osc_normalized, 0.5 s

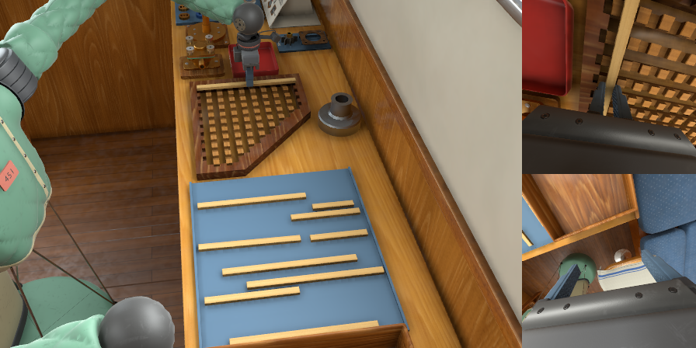R 568 -609 1074, 0 0 -100, 0 -100 0, 110. L 704 471 890, 0 0 -100, 11 -99 0, 15. Base. Camera 706 -942 1871, 2 71 -70, 100 -2 0

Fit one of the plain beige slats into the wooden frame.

[0.000, 0.000, 0.000, 0.000, 0.000, 0.000, -1.00, -0.002, -0.008, 0.000, 0.000, 0.000, 0.000, 1.00, 0.000, 0.000, 0.000]
